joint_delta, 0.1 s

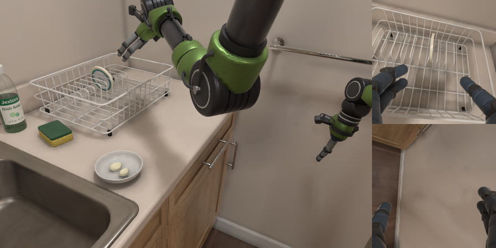R joints 12 -22 103 9 -80 13, 388 -273 121, 60 -17 -78, 66 -43 61, 126, tips 0 -75 146, 12 74 147, -12 74 147. L joints 8 13 97 16 -51 112, 704 331 370, 53 44 -72, 72 -68 11, 79, tips 0 49 145, 12 -47 147, -12 -48 147. Torso joints 814. Camera -201 451 623, 81 -29 -51, -31 -95 5

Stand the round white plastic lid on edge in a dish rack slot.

done
